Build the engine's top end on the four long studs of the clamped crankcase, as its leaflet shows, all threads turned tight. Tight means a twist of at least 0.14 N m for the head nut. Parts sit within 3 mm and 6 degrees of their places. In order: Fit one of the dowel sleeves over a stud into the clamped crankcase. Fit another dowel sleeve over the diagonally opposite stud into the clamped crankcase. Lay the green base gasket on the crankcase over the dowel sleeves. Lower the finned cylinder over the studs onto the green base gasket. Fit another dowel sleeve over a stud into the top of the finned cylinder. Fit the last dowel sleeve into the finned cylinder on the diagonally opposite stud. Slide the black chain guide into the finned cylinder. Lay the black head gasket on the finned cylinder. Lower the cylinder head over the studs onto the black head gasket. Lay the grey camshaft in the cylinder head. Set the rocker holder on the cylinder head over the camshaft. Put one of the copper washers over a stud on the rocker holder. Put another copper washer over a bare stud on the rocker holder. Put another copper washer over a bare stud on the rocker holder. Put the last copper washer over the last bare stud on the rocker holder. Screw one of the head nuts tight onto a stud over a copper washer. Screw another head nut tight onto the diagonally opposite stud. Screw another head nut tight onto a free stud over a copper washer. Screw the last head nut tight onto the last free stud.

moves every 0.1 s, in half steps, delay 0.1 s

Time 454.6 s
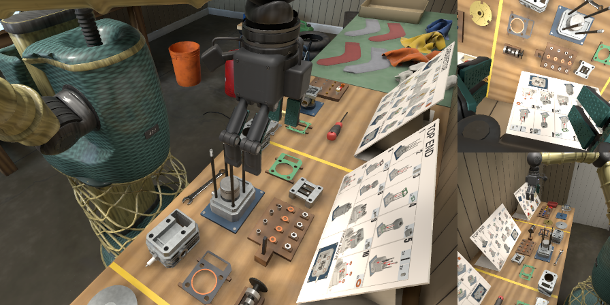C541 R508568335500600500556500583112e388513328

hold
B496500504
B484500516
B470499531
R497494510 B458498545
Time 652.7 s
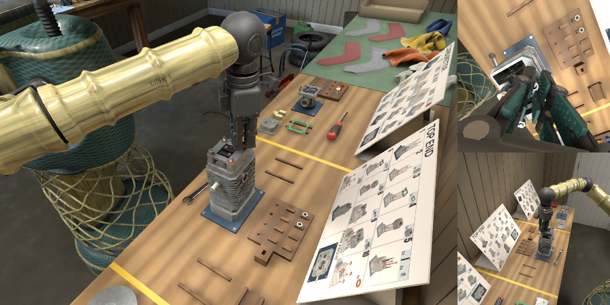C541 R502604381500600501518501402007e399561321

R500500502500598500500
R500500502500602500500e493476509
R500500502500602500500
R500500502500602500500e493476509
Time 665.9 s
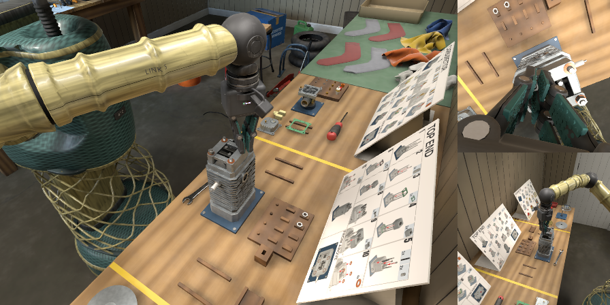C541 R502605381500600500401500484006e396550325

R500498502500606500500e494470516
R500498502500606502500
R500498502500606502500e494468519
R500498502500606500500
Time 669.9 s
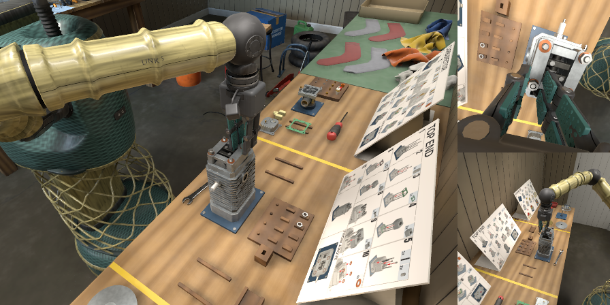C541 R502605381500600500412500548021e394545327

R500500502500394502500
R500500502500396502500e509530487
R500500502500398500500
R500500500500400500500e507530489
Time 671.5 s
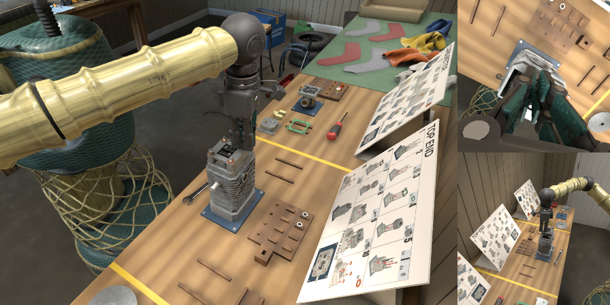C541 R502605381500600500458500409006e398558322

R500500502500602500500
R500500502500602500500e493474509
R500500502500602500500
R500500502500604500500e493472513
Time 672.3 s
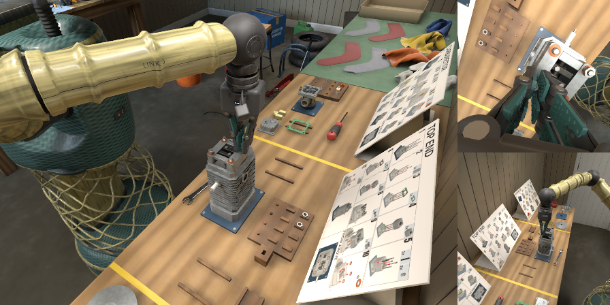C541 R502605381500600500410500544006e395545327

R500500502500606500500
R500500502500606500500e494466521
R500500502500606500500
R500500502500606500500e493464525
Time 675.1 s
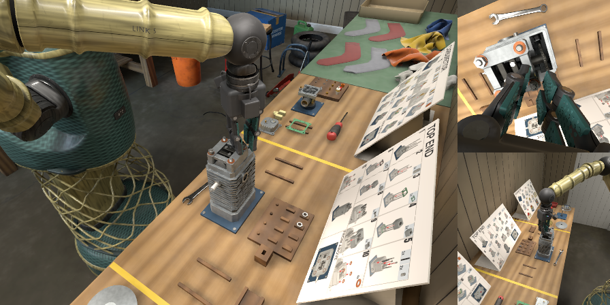C541 R502605381500600500590500545021e390522344

R502500500500390500500e508548461
R500500502500392500500
R500502502500392502500e509544469
R500500500500394502500
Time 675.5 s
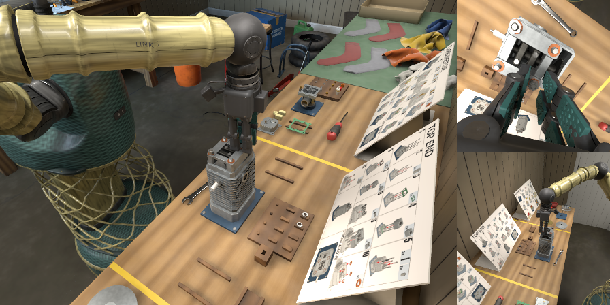C541 R502605381500600500527500596021e391532335

R502500500500394500500e509540475
R500500502500394500500
R498500502500394500500e508536479
R500500502500394500500
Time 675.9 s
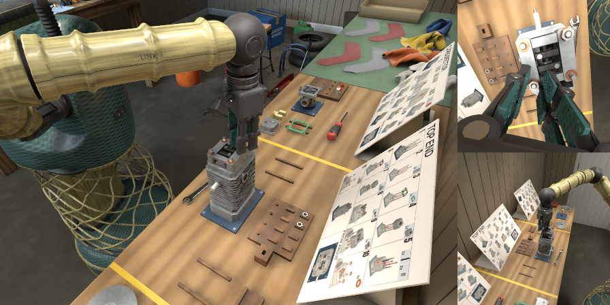C541 R502605381500600500448500586021e393541330

R500502500500394500500e510534483
R500500500500394500500
R500500500500394500500e510532485
R500500502500394500500
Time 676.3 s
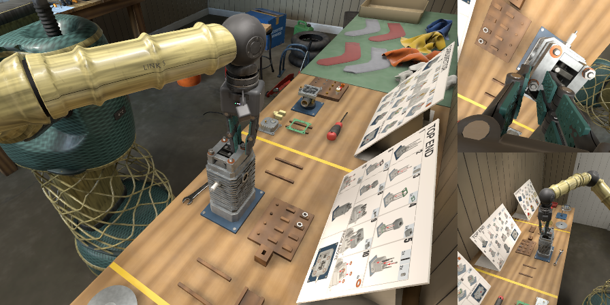C541 R502605381500600500402500521021e395548326

R500500502500396500500e509532487
R500500502500398500500
R500500500500400500500e509528491
R500500502500400500500
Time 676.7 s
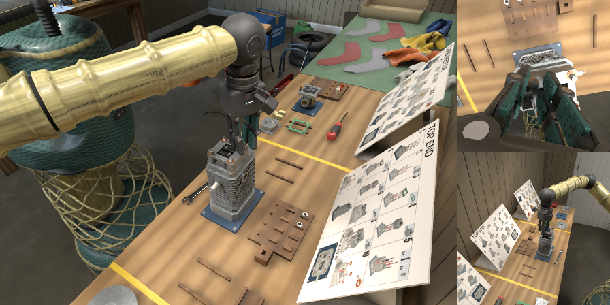C541 R502605381500600500417500445021e397554323

R500500502500400500500e509526491
R500498500500400500500
R502500500500426500500
R500500502500468500479
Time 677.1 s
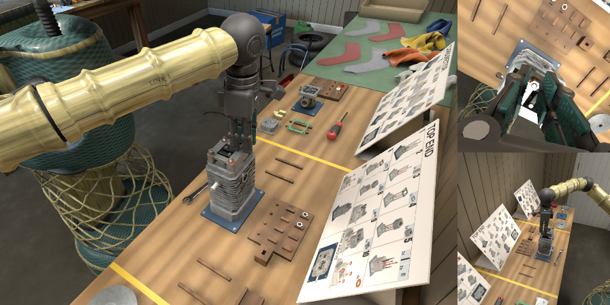C541 R502605381500600500478500402021e398560321

hold
R500500502500502500500
R500500502500528500500e502498502
R500500502500568500500
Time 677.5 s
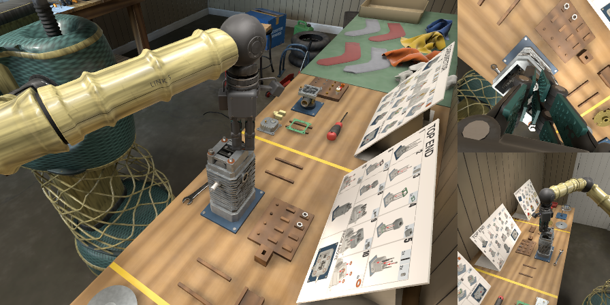C541 R502605381500600500492500400006e399560321

R500500502500594500500e495480508
R500500502500602500500
R500500502500602502500e495476510
R500500502500602502500
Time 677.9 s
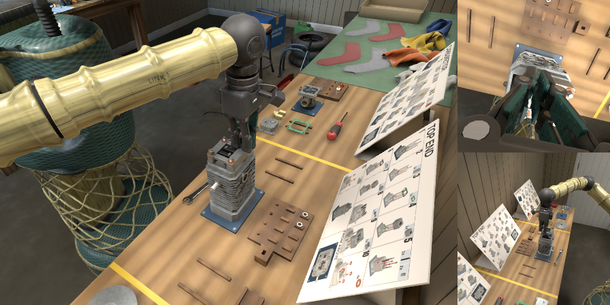C541 R502605381500600500435500424006e397556322

R500500502500602500500e495474512
R500500502500604500500
R500500502500604500500e493472513
R500500502500606500500
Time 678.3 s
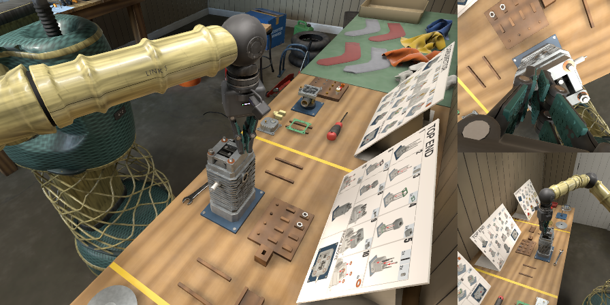C541 R502605381500600500400500492006e396550325

R500500502500606500500e494470516
R500500502500606502500
R500500502500606502500e496468518
R500500502500606500500
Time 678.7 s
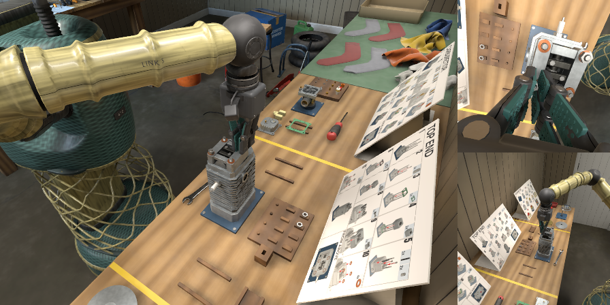C541 R502605381500600500426500567006e394543328

R500500502500606500500e494466521
R500500502500604502500
R500500502500602502500e495466526
R500500502500596500500
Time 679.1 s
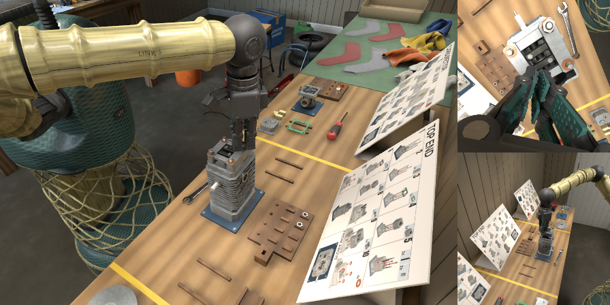C541 R502605381500600500497500600006e392536333

R500500502500584500500e496470524
R500500502500574502500
R500500502500568502500e498474522
R500500502498560500500
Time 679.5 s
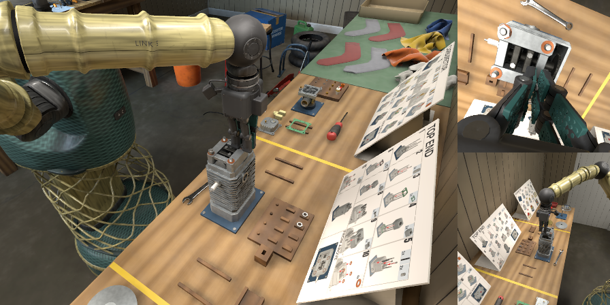C541 R502605381500600501558500581006e391529338

R500500502498544500500
R500500502500530500500e499490510
R500500502500524500500
R500500502500522500500
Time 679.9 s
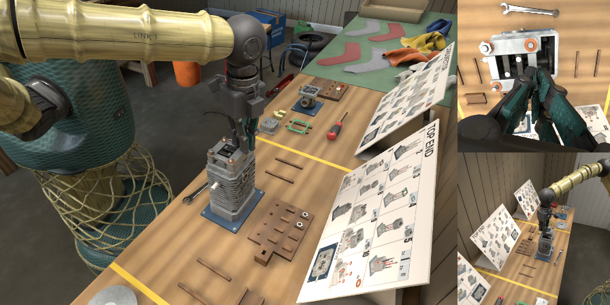C541 R502605381500600500583500556005e390525342

R500498502500524500500
R500498502500524500500e499492506
R500498502500522500500
R500498502500524500500
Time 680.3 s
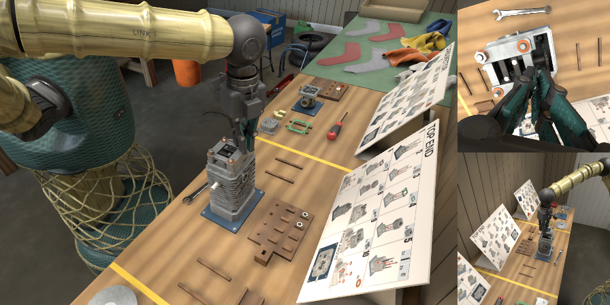C541 R502605381500600500591500542005e390523343

R500498502500524500500
R500498502500524500500
R500498502500524500500e501492508
R500500500500492500500
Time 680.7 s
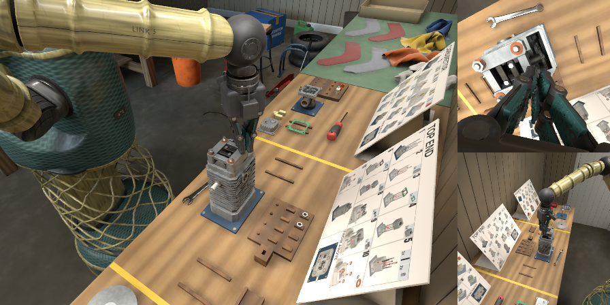C541 R502605381500600500597500526006e390520346

hold
hold
hold
hold
R500500502500498500515
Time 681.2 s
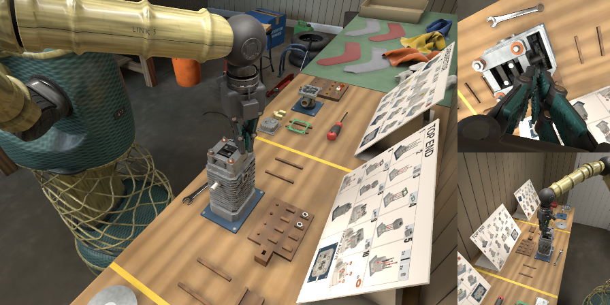C541 R502605381500600500596500529006e390521345

hold
R500500500500500500500
hold
hold
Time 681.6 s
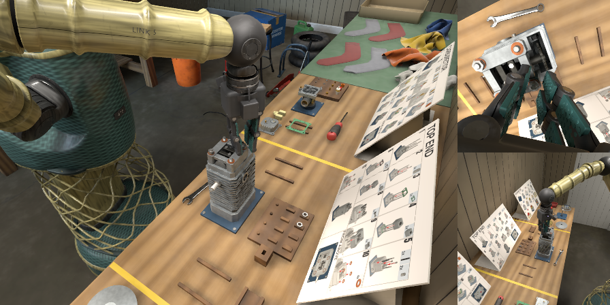C541 R502605381500600500596500529021e390521345

R500498502
hold
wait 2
R500482500
R506464497500496500508
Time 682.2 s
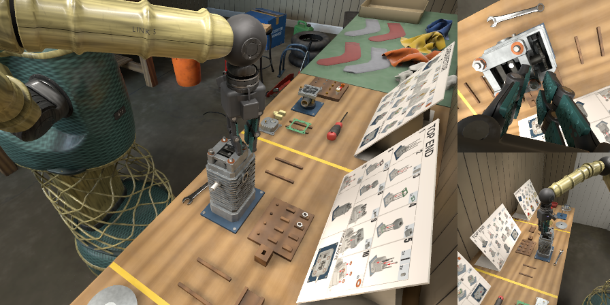C541 R502605381500600500596500529021e390521345

R532462481500482500500
R560482464500466500511e543528494
R571530455500462502500e558548486
R567574457498464500500e562556482
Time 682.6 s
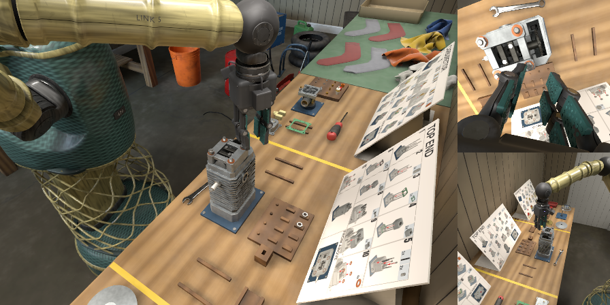C541 R509598377500600501591500542032e394522345

R558596462498466500500e560560482
R554604467500468500500e556560484
R551608469500470498500e554562485
R549608469498472498500e552564487
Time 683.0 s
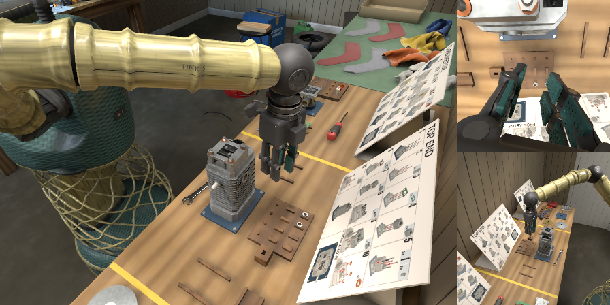C541 R522617369499600501577501564032e408535342

R547602469498472498500e551562491
R545594472500474498500e547560493
R534574479500480498500e535548496
R522552484498486498500e524534496
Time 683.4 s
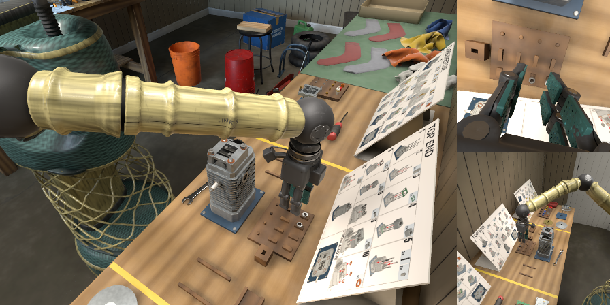C541 R533639362499600501562500579032e419549340

R513528491498492498500
R506514497
R502508500
hold
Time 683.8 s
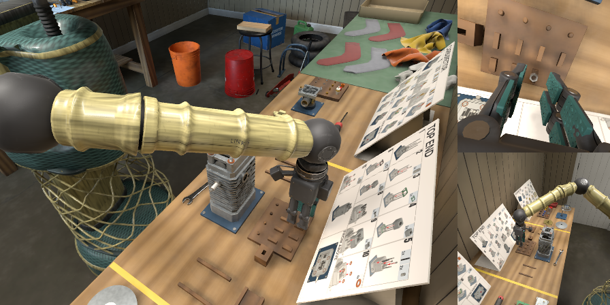C541 R536647360500600500556500583032e423554340

hold
hold
R500514502500498500491
R500530502500498500490
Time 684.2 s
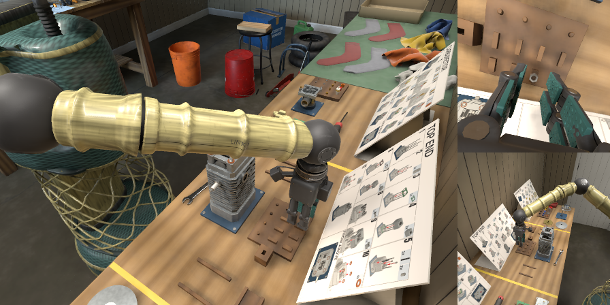C541 R536648360500600500556500583032e423554340

R500536500
R500530500
R500516502
R500504502
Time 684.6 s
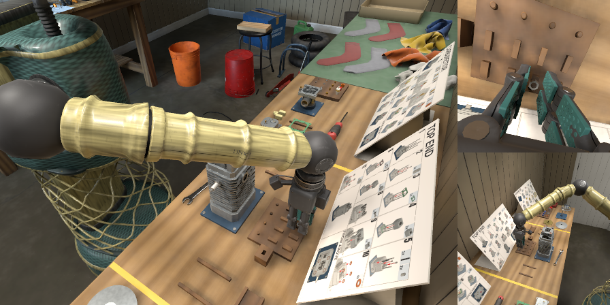C541 R536655360500600500556500583022e424557340

hold
R500498500500502500486
hold
hold
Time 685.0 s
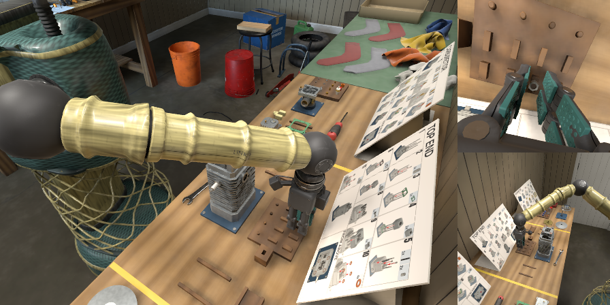C541 R536655360500600500556500583017e424557340

hold
hold
hold
R500480502500498500500e494498497
R496458502500490500500e488490497
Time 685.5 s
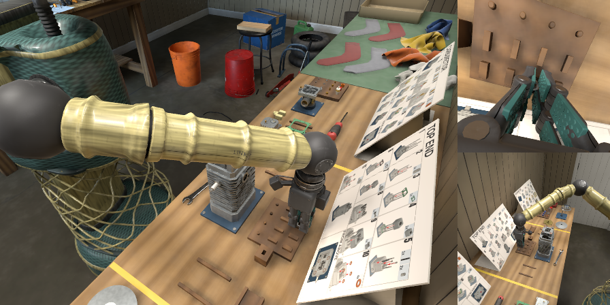C541 R536655360500600500556500583007e424557340

R483438504500460500500e473482489
R471428507500426500500e462484478
R465426508500406500500e456488473
R461432512500398500500e456490473
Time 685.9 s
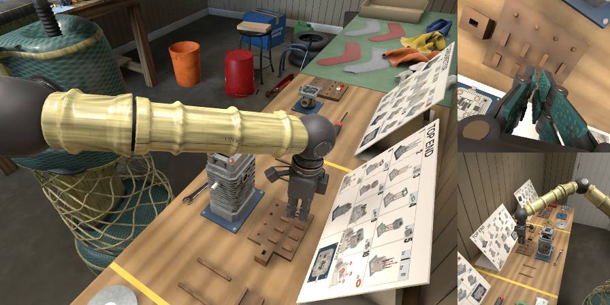C541 R533642361500600500529500596007e419554337

R461434512500396500500e458494474
R461430510500396500500e460498474
R461432510500396502500e464500478
R461434510500396502500e466500480
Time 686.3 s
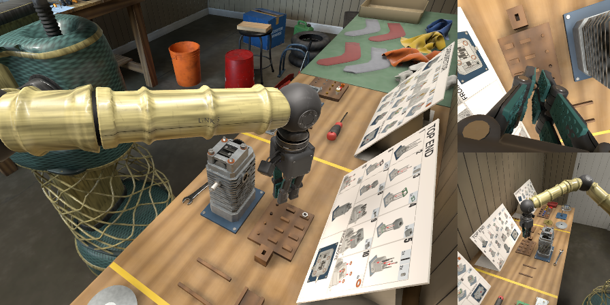C541 R524627363501600500453500588007e409552331

R463434512500396502500e468500481
R461430512500394500500e470500483
R461432512500396502500e471500485
R461434512500396502500e475500487
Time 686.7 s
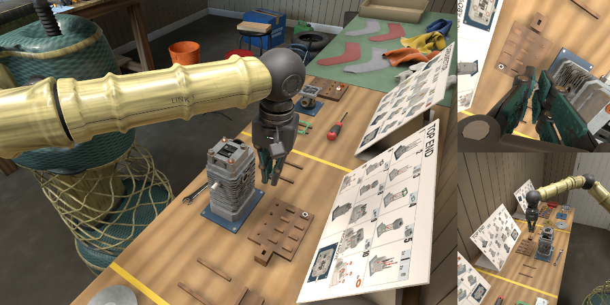C541 R516612365501600500404501527007e401552326

R463442510500396502500e475504485
R463454510500396502500e477508486
R461470510500396502500e480514484
R461484512500396502500e480520480
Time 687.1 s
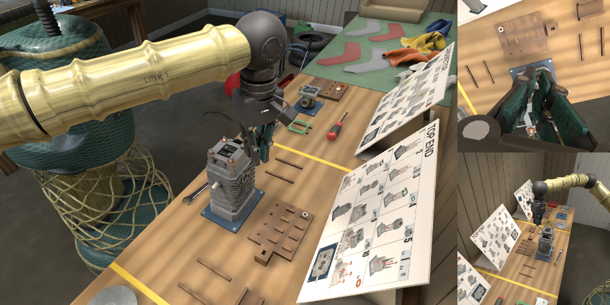C541 R507599367500600500413500450007e395553323

R463492512500396500500e480522480
R463498510500398500500e482524480
R465502510500408502500e484524482
R473508509500424502500e487520487
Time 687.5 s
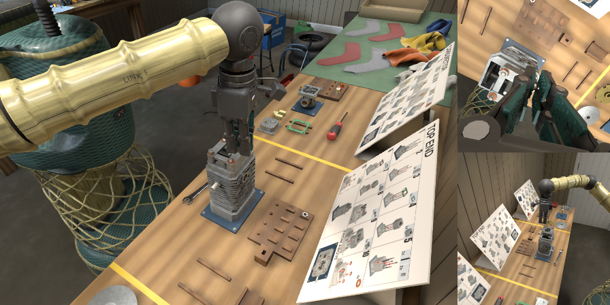C541 R498597369500600500475500403007e391558319

R485516507502454502500
R494520503502482502500
R498516500500496500500
R500510500
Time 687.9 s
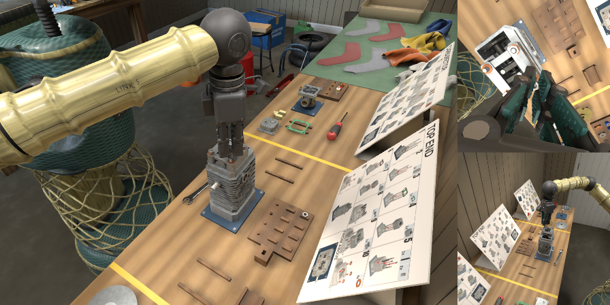C541 R494600370499600500512500401007e389561316

R500504502500500500500
hold
hold
R500498502
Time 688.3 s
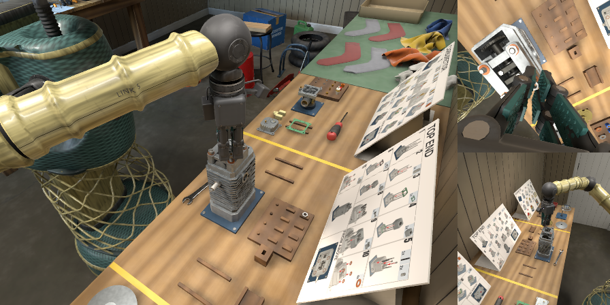C541 R494602370500600500513500401007e389562316

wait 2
R500502500
R500506500
R500510502
R500510502
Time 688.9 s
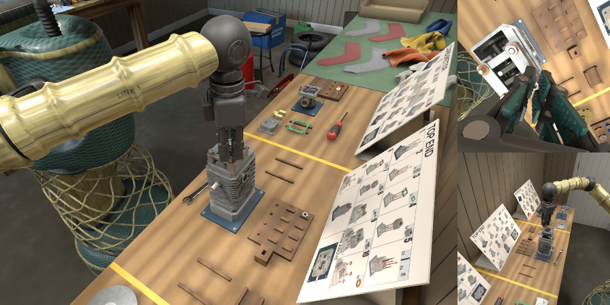C541 R494602370500600500513500401007e389562316

R500508500
hold
R500502502500500500497
hold
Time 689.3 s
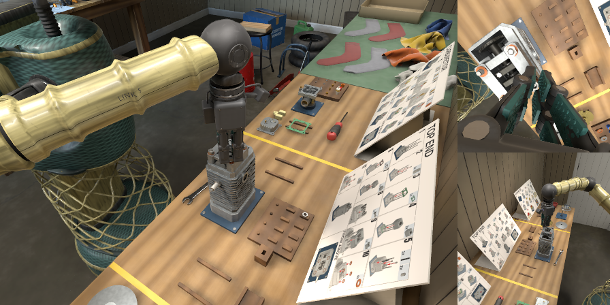C541 R494604370500600500513500401008e388562316

hold
hold
hold
R500500502500540500500e500494502
R500500502500582500500
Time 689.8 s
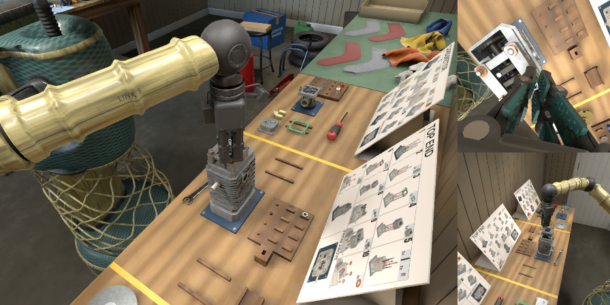C541 R494604370500600500513500401006e388562316

R500500502500598500500e495482506
R500500502500602500500
R500500502500602500500e495480508
R500500502500604500500
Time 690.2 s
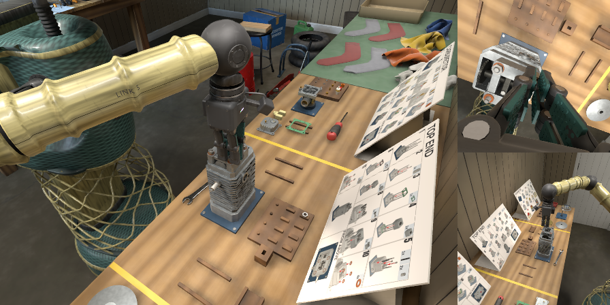C541 R494604370500600500447500415006e387558317

R500500502500604500500e493476509
R500500502500602500500
R500500502500602500500e495476512
R500500502500602500500
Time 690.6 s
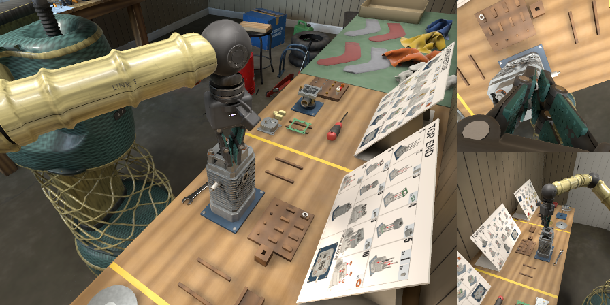C541 R494604370500600500402500478006e386553319

R500500502500602500500e495474512
R500500502500602500500
R500500502500602500500e495474514
R500500502500604500500
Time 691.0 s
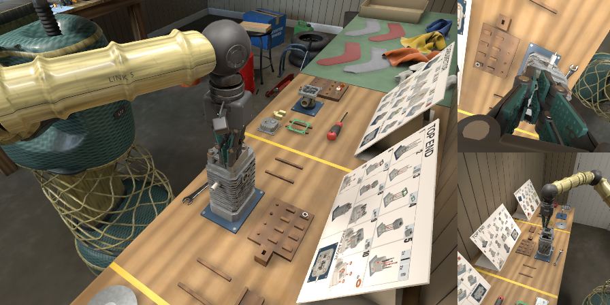C541 R494604370500600500416500553006e384547322

R500500502500604500500e494470517
R500500502500604500500
R500500502502606500500e494466521
R500500502500608500500e494466521
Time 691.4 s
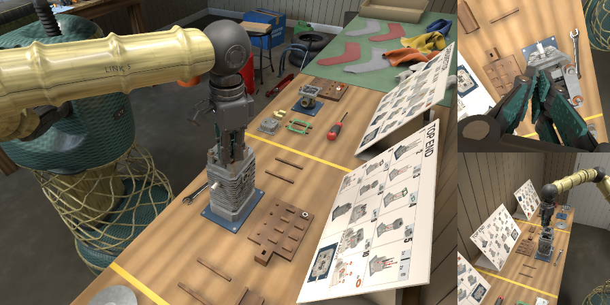C541 R494604370500600500479500598006e383540326

R500500502500606500500
R500500502500608500500e495462528
R500500502500608502500
R500500502500608500500e497458534
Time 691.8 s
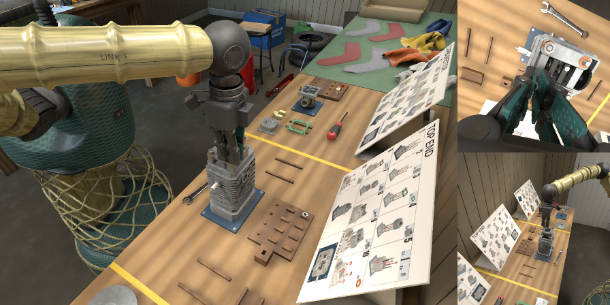C541 R494604370500600500558500582006e381532331

R500500502500608500500
R500500502500608500500e500456542
R500500502500610502500
R500500502500610502500e501452550
